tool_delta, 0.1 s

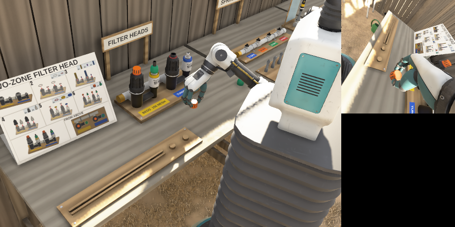R 150 863 1096, 0 100 0, -86 0 -52, 26, tips 15 26 124, 23 67 125, 6 68 125, -9 40 59, -21 39 53. Base. Camera 987, 4 65 76, 100 -6 0

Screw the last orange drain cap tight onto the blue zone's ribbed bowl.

R481526453500500500485t502522493i499489497m500490496r500501499l500500499 B500500500
